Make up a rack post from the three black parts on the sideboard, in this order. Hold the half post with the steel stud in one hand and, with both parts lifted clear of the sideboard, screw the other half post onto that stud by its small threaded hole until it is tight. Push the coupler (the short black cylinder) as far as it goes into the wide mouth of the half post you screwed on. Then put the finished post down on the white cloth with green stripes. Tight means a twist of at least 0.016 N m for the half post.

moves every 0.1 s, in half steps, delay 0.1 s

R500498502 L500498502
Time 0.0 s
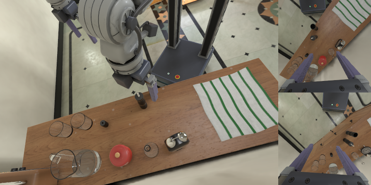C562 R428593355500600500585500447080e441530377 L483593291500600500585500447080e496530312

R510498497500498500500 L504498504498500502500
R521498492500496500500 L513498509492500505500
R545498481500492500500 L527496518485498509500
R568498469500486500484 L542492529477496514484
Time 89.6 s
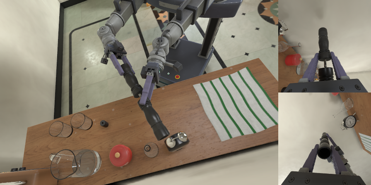C562 R468607317544500410562573531040e453607395 L482607284471500404499400500040e515607364

R500496500555500383500
R500496500555500383500
R500496500555502383500
R500496502555502383500
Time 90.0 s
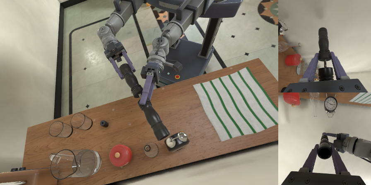C562 R468607317544500410589491544040e453607395 L482607284471500404499400500040e515607364

R500496500557502383500
R498496500557502383500
R498498500555502383500
R498498500557502383500
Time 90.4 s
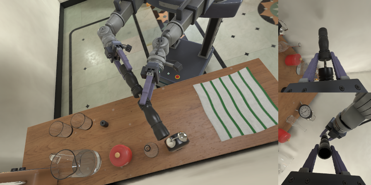C562 R468607317545500410549416524040e453607395 L482607284471500404499400500040e515607364

R500498500557502383500
R498498500557502383500
R498498502557502383500
R498498502557502383500
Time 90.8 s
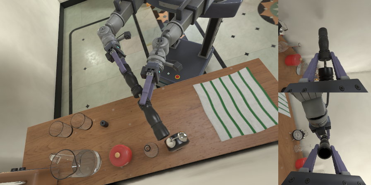C562 R468607317545500410463409482040e453607395 L482607284471500404499400500040e515607364

R500498500557502383500
R500500500557502383500
R500500500557502383500
R500500502557502383500
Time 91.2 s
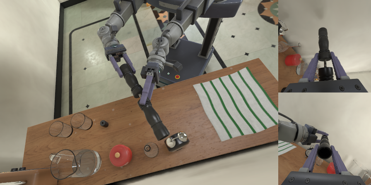C562 R468607317544500410413476457040e453607395 L482607284471500404499400500040e515607364

R500500500557502383500
R500500500557500383500
R500500500557500385500
R500500502557502383500
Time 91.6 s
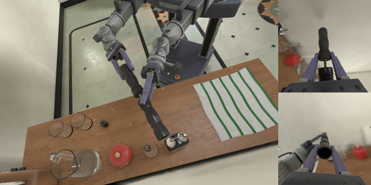C562 R468607317544500410429561465040e453607395 L482607284471500404499400500040e515607364

R500500502554502390510
R500498502537502427508
hold
hold
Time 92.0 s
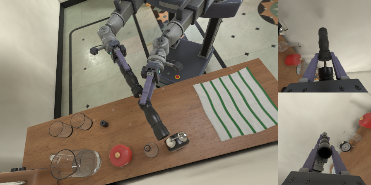C562 R468607317544500410480597490044e453607395 L482607284471500404499400500040e515607364

R502498500497500508500
R502498500477500546500
R500498502458500585500
R500498502446500610500
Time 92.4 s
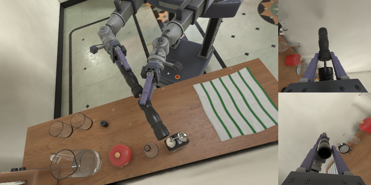C562 R468607317544500410462590481048e453607395 L482607284471500404499400500040e515607364

R500498502445500615500
R502498500443500619500
R500498500443500617500
R500498500443498615500
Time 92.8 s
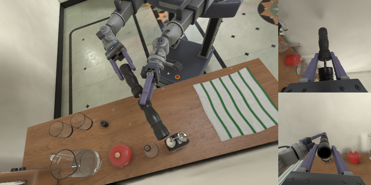C562 R468607317543500410413524458048e453607395 L482607284471500404499400500040e515607364

R500498502443498617500
R500498502443500617500
R500498502443500617500
R502498500443500617500
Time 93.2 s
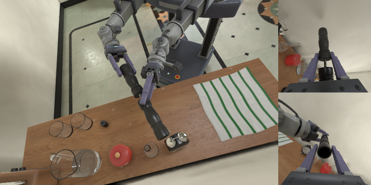C562 R468607317544500410429439465048e453607395 L482607284471500404499400500040e515607364

R502498500443500615500
R500498502443500617500
R500498502443500617500
R500498502443500619500
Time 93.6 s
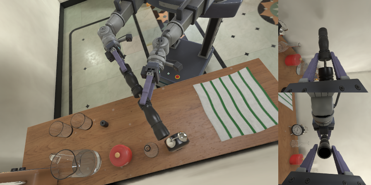C562 R468607317544500410498400499048e453607395 L482607284471500404499400500040e515607364

R500498500443500617500
R500498500443500617500
R500498500445500615500
R502498502445500617500
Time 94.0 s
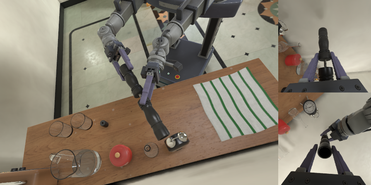C562 R468607317544500410569436534048e453607395 L482607284471500404499400500040e515607364

R502498502443500619500
R500498502443500617500
R500498500445500615500
R500498500443500617500
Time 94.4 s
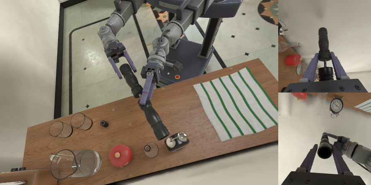C562 R468607317544500410588521543048e453607395 L482607284471500404499400500040e515607364

R500498500443500617500
R500498502443500619500
R500498502446500610460
R500498502465500571460
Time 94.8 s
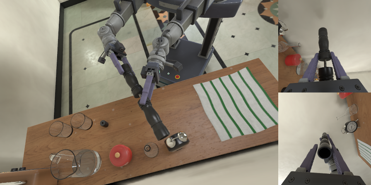C562 R468607317544500410540589520048e453607395 L482607284471500404499400500040e515607364

R500498500484500529460
R500498500496500506460
R502498502500500500490
R502498502500500498490
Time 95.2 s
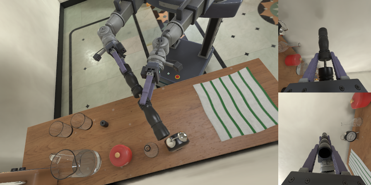C562 R468607317544500410519598510041e453607395 L482607284471500404499400500040e515607364

R502498502500500500490
hold
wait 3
R500498500521500454500
R500498500543500410500
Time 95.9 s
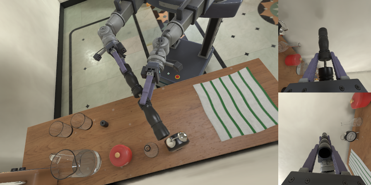C562 R468607317544500410519598510040e453607395 L482607284471500404499400500040e515607364

R500498500555500385500
R500496500555500383500
R500496500555500383500
R500496500557502381500
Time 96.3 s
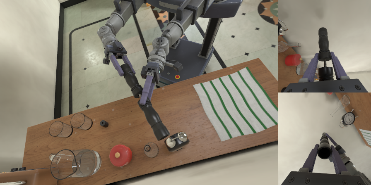C562 R468607317544500410575555537040e453607395 L482607284471500404499400500040e515607364

R500496500557502381500
R500496500557502383500
R500496500555502383500
R498496500557502383500
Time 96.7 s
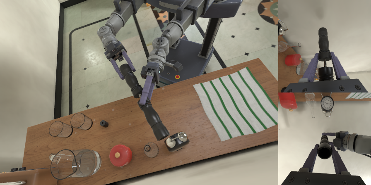C562 R468607317545500410585469542040e453607395 L482607284471500404499400500040e515607364

R498496500555502383500
R500498500557502383500
R500498500557502383500
R500498500557502383500
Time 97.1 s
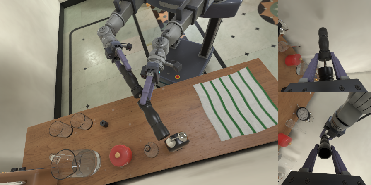C562 R468607317544500410531406515041e453607395 L482607284472501404499400500040e515607364

R500498500557502383500
R500498500557502383500
R500498500557502385500
R500498500557500383500
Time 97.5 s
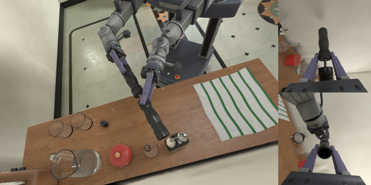C562 R468607317544500410462409482041e453607395 L482607284471500404499400500040e515607364

R500500500557500385500
R500500500557500383500
R500500502557502383500
R500500502557502383500
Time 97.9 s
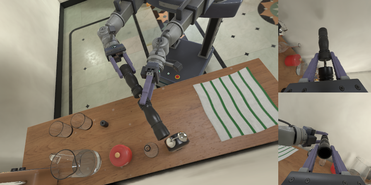C562 R468607317544500410411487456040e453607394 L482607284471500404498400501040e515607364

R500500500557500385500
R500500500557500383500
R500500500557502383500
R500500500554502392510
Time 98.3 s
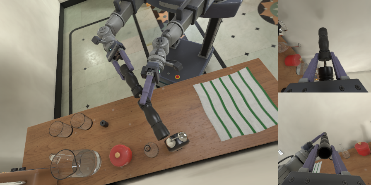C562 R468607317545500411429561465040e452607394 L482607284471500404498400501040e515607364

R500498500535502429507
R500498500516502469500
hold
R502498502497500508500
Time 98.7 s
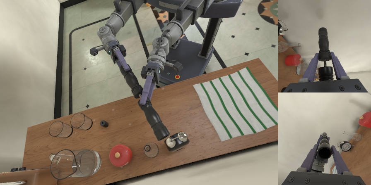C562 R468607316544500410479597490046e453607394 L482607284471500404499400500040e515607364

R500498502477500546500
R500498502459500587500
R500498502446500610500
R502498500443500617500
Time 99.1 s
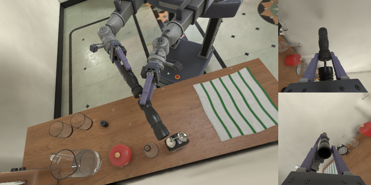C562 R468607317544500410454586478047e453607395 L482607284471500404499400500040e515607364

R502498500443500617500
R500498500443500617500
R500498502443500617500
R500498502443500617500
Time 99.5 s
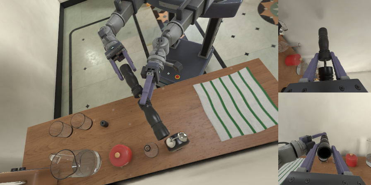C562 R468607316544500410411513457047e453607395 L482607284471500404499400500040e515607364

R500498502443500617500
R500498500443498617500
R500498500443498617500
R500498500443500617500
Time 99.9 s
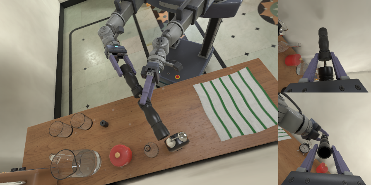C562 R468607317544500410435431468047e453607395 L482607284471500404499400500040e515607364

R500498502443500617500
R502498502443500617500
R500498502443500617500
R500498502443500619500
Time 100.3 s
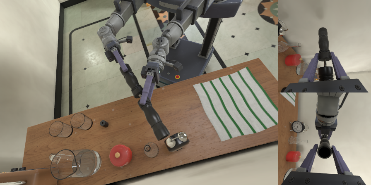C562 R468607316544500410498400499047e453607395 L482607284471500404499400500040e515607364

R500498500443500617500
R502498500443500615500
R502498500443500617500
R500498502443500617500
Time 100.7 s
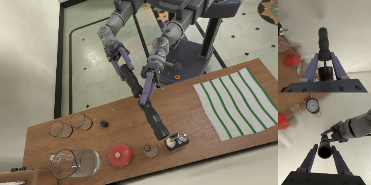C562 R468607316544500410575445537047e453607394 L482607284471500404499400500040e515607364

R500498502443500617500
R500498502443500617500
R500498500443500617500
R500498500443500617500
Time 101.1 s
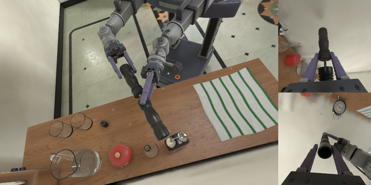C562 R468607317544500410585531542047e453607395 L482607284471500404499400500040e515607364

R500498502443500619500
R500498502446500610460
R500498502465500571460
R502498500484500529460
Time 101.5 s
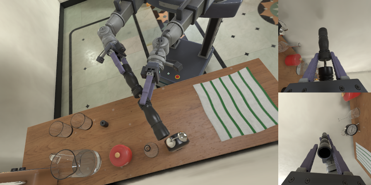C562 R468607317544500410532593516047e453607395 L482607284471500404499400500040e515607364

R502498500496500506460
R502498500500500500490
R500498502500500498490
R500498502500500498490
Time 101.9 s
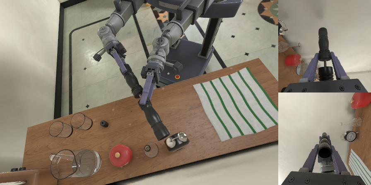C562 R468607316544500410519598510040e453607395 L482607284471500404499400500040e515607364

hold
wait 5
R502498500521500456500
R502498500543500410500
R502498500555500385500
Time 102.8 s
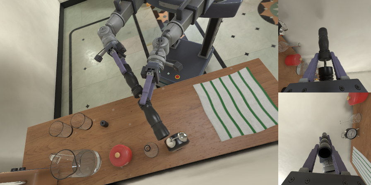C562 R468607317544500410537591518040e453607395 L482607284471500404499400500040e515607364

R500496500557500383500
R500496500555502383500
R500496500557502381500
R500496500555502383500
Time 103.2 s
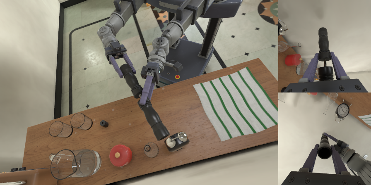C562 R468607317544500410587525543040e453607395 L482607284471500404499400500040e515607364

R500496500557502383500
R500496500555502383500
R500496500555502383500
R500496500555502383500
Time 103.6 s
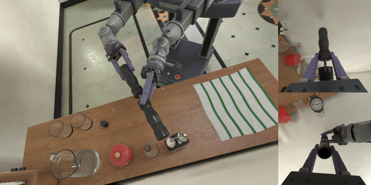C562 R468607316544500410571439535040e453607394 L482607284471501404499400500040e515607364

R500498500557502381500
R500498500557500383500
R500498500557500383500
R500498500557500383500
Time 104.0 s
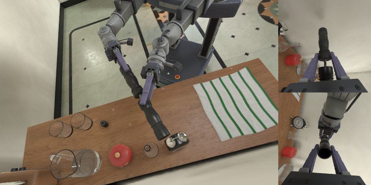C562 R468607316544500410502400501040e453607394 L482607284472500404499400500040e515607364

R500498500557502383500
R500498500555500385500
R500498500557500383500
R500500500557500383500
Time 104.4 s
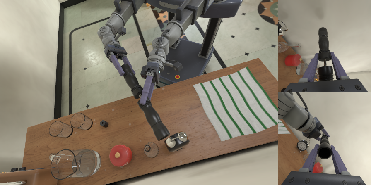C562 R468607316544500410431436466040e453607394 L482607284472500404498400501040e515607364

R500500500557502383500
R500500500557502385500
R500500500557502385500
R500500500557500385500
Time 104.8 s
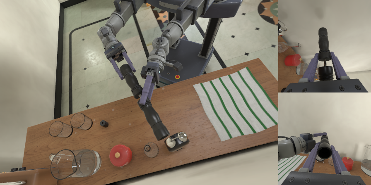C562 R468607316544500410412521457040e453607394 L482607284471500404498400501040e515607364

R500500500557502385500
R500500500557502383500
R500500500554502392510
R500498500535502429508
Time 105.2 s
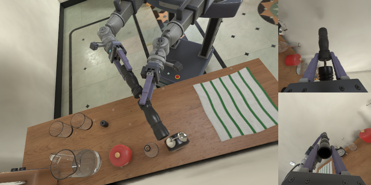C562 R468607316544500410451584476040e453607394 L482607284471500404499400501040e515607364

R500498500516502469500
hold
hold
hold
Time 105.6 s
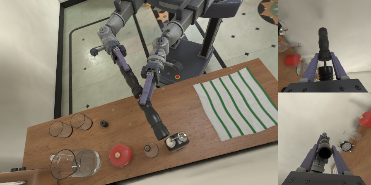C562 R468607316544500410481598491048e453607394 L482607284471500404499400500040e515607364

R502498502497500508500
R502498502477500546500
R500498502459500587500
R500498502446500610500
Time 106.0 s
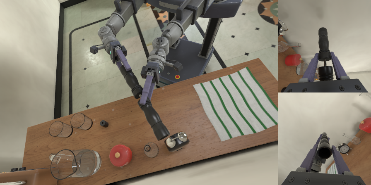C562 R468607316544500410469594485048e453607394 L482607284471500404499400500040e515607364

R500498500443500617500
R500498500443500615500
R500498500443500617500
R500498502443500617500
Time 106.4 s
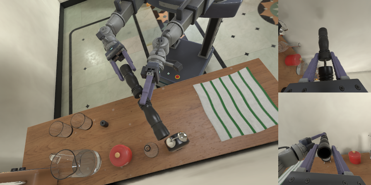C562 R468607316544500410413525458048e453607394 L482607284471500404499400500040e515607364

R500498502443500617500
R500498502443498617500
R500498502443498617500
R500498500443500617500
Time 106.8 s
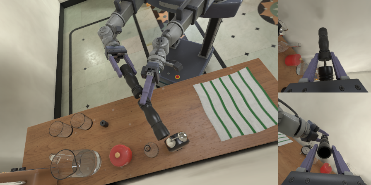C562 R468607316544500410429439465048e453607394 L482607284471500404499400500040e515607364

R502498500443500617500
R502498500443500617500
R500498502443500617500
R500498502443500617500
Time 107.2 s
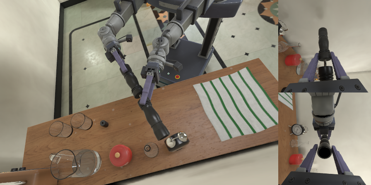C562 R468607316544500410498400499048e453607394 L482607284471500404499400500040e515607364

R500498502443500617500
R500498500445500615500
R500498500443500617500
R500498502443500617500
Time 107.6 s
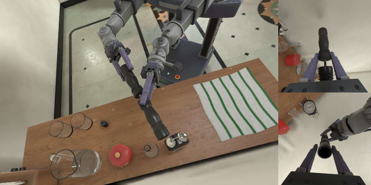C562 R468607316544500410569436534048e453607394 L482607284471500404499400500040e515607364

R502498502443500617500
R502498502443500617500
R500498500443500617500
R500498500443500617500
